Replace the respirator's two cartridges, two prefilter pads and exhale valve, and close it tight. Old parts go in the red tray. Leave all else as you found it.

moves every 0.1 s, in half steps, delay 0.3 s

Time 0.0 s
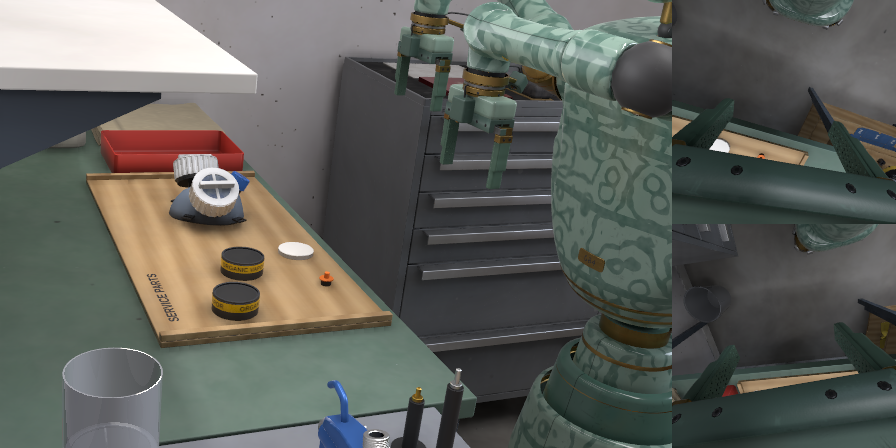C521 R548585658501600500549500413110e583520720 L563595579501600500549500413110e601539518

hold
R502500500 B501499500
B502497499
B505495497
L500498502 B508492495
B511489494
B513486493
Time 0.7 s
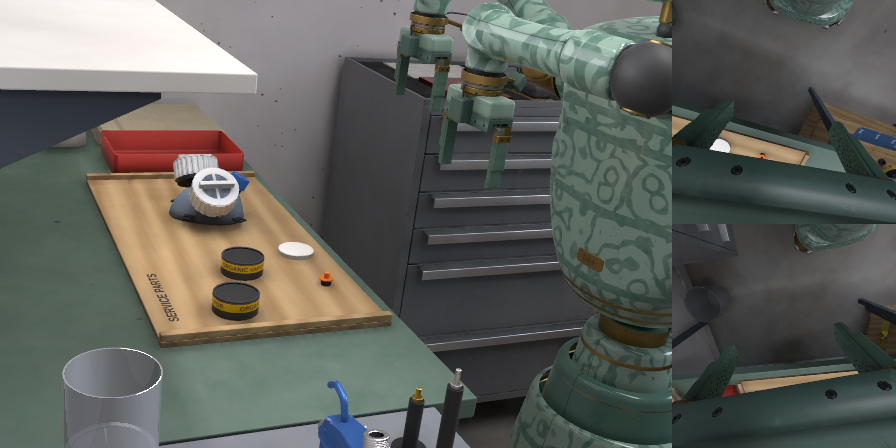C521 R547585659500600500549500413110e581520721 L562595580501600500549500413110e600539518

B515484492
B517482490
B519480489
L500500500 B521477488
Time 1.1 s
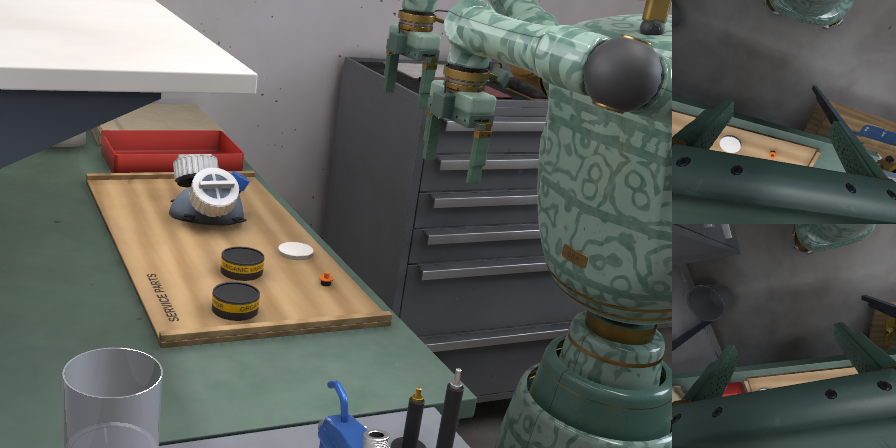C521 R540585663501600500547500412110e576520725 L554595584501600500547500412110e591539522

B523476487
B525474486
B526473485
R500498500 B527471485
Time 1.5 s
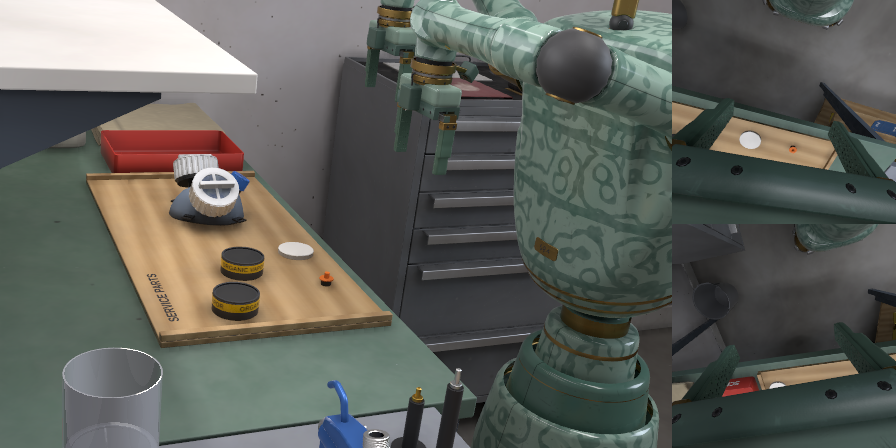C521 R530585671501600500544500410110e568520732 L541595592501600500544500410110e575539528

B528469484
B529468484
B530468483
B530469483
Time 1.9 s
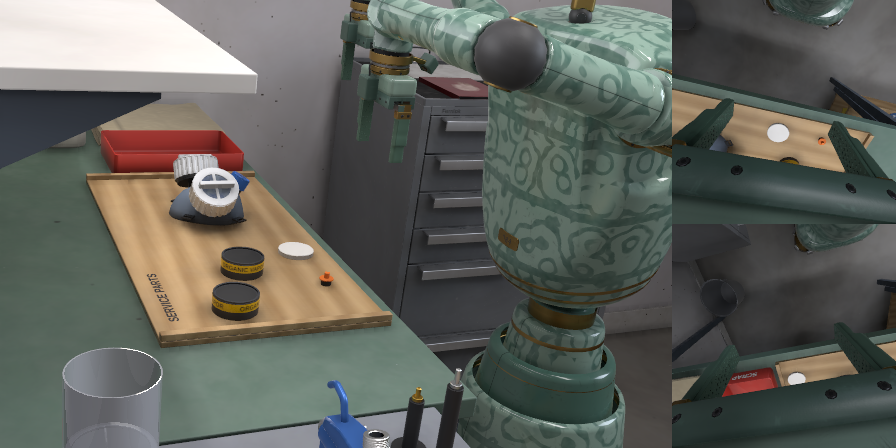C521 R517585682501600500540500408110e558520740 L524595602501600500540500408110e556539537

B529469483
B529468483
B529468483
B529469484
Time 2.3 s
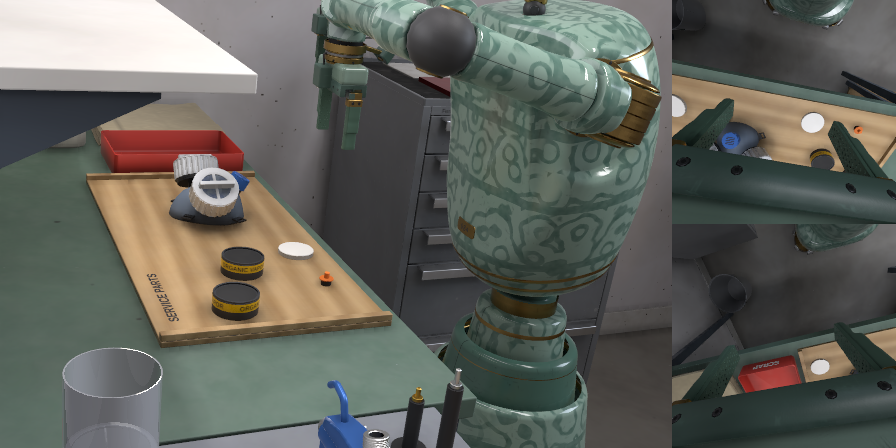C521 R503585694501600500536500407110e547520751 L506595614501600500535500406110e535539548

B528471485
B527472485
B525473485
B524474486
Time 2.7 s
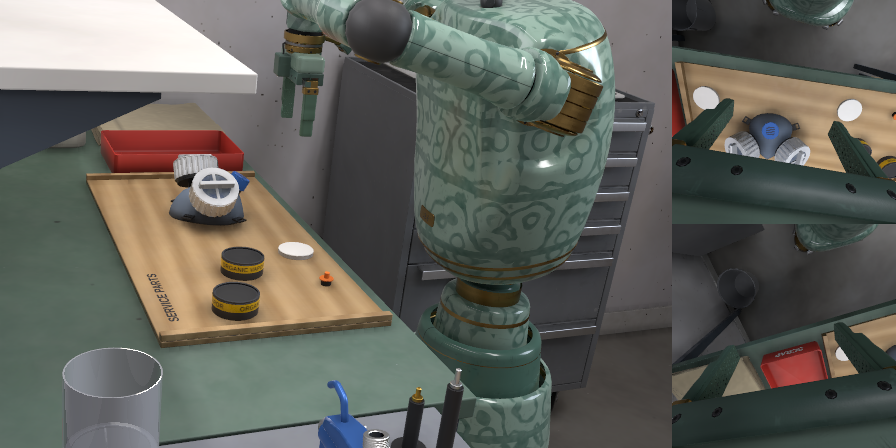C521 R488585708501600500531500405110e536520762 L487595628501600500530500405110e515539559

B522476488
B520479489
B518481490
B516483491
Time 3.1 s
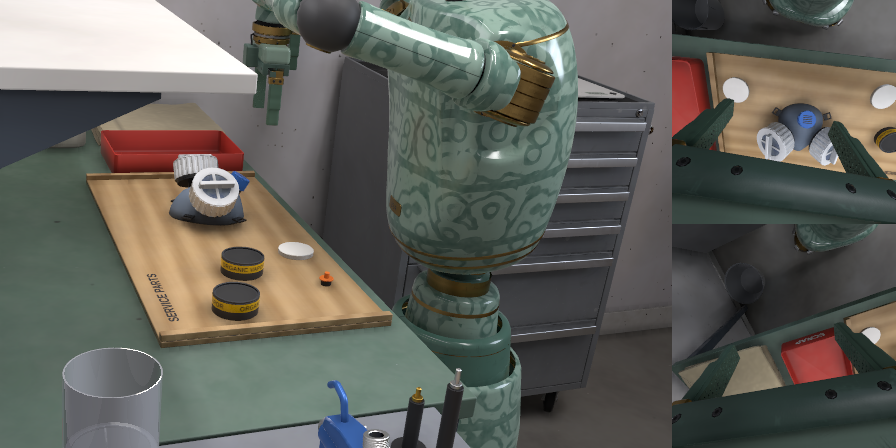C521 R479585719501600500527500404110e528520771 L476595638501600500527499404110e498539569

B514485492
B512488493
B509491495
B507493496
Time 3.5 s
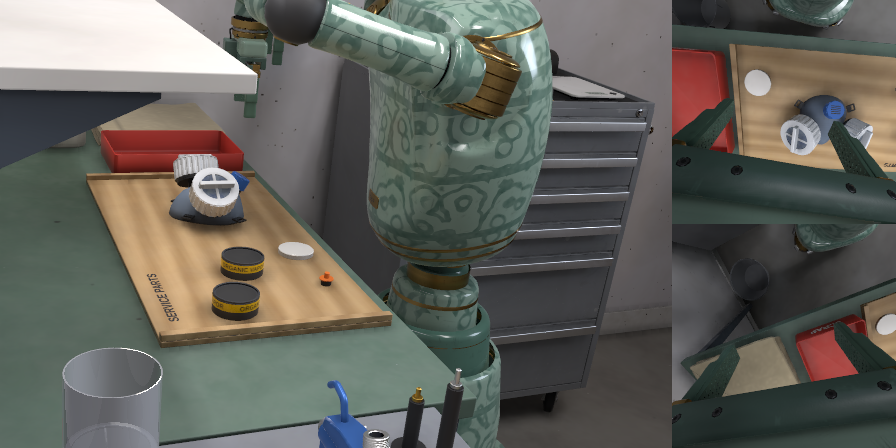C521 R473585726501600500525500403110e523520777 L467595646501600500524500403110e487539577

B504496498
hold
hold
hold
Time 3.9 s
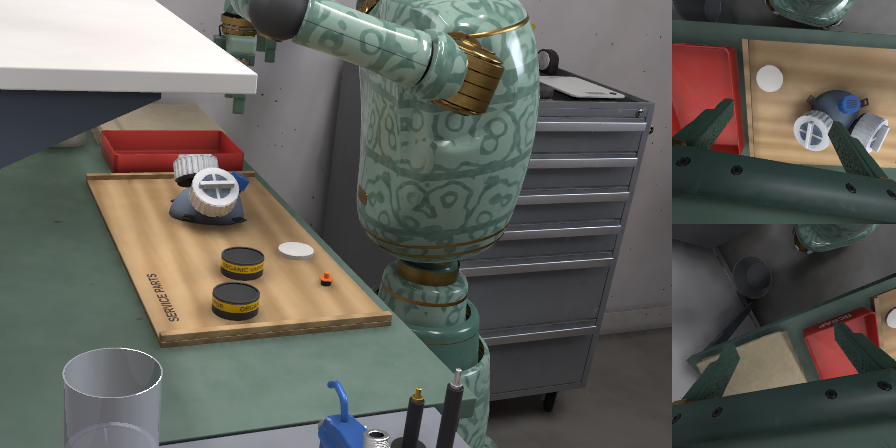C521 R470585730501600500523500403110e520520780 L463595650501600500523500403110e483539580

R500502500 L500502500
Re491502508 Le502496502
Re489494508 Le504492501
Re489484508 Le507486503
